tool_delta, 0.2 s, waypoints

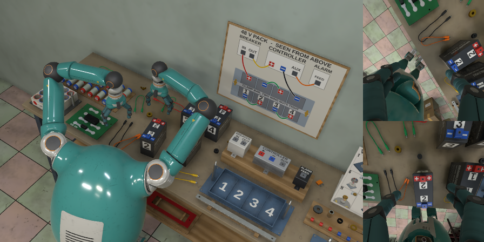R -38 1368 1373, 0 100 0, 91 0 -41, 94, tips 0 -55 147, 12 56 148, -12 56 148. L -224 1333 1249, -1 100 0, 91 1 41, 93, tips 0 55 147, 12 -55 148, -12 -55 148. Base. Camera 1603, 4 73 68, 100 -5 0

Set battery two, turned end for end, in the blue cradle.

R500500507500500500501t500503500i500497500m500497500 L495518512499499467502t500498500i500503500m500503500
